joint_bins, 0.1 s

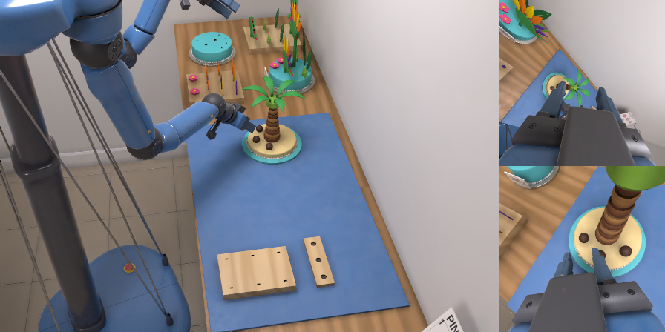R joints -32 9 75 -9 -43 13, 560 57 914, 61 26 -75, 39 -92 1, 39. L joints 15 16 127 37 -99 28, 574 213 1267, 67 -44 -60, 10 -75 65, 60. Torso joints 842. Base. Camera -83 -1389 2193, 30 67 -68, 91 -41 0

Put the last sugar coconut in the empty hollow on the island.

129 115 146 131 118 124 162 128 128 128 128 128 128 162 128 128 128 128
